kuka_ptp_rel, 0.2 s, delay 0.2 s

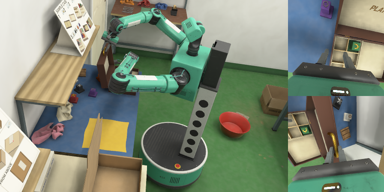R joints 116 5 -98 76 -81 78 -37, 653 97 1031, 33 11 -94, 89 29 35, 16. L joints 108 49 -104 133 80 -85 103, 472 200 879, 31 9 -95, 31 -95 1, 50. Torso joints 483. Base. Camera -142 1690 2007, 22 -76 -61, -92 -36 13

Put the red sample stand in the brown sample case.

L: PTP_REL {A1 1.20, A2 5.02, A3 -1.36, A4 0.29, A5 -0.19, A6 0.48, A7 -4.91}
